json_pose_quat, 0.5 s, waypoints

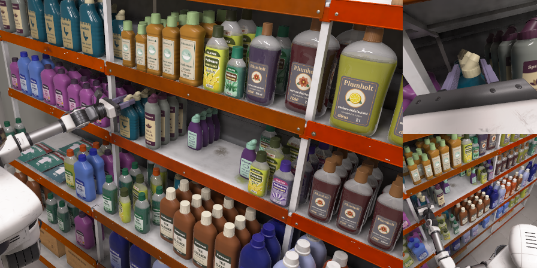R 890 216 1244, 96 -22 16, -22 -98 -1, 48. Base. Camera -140 -950 1829, 72 54 -43, 62 -79 4
{"arm": {"position": [0.890, 0.216, 1.244], "rotation": [0.080, 0.642, -0.076, 0.758], "gripper": 0.048}, "base": [0.000, 0.000, 0.000]}

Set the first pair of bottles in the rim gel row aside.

{"arm": {"position": [0.851, 0.223, 1.243], "rotation": [0.078, 0.643, -0.075, 0.759]}}
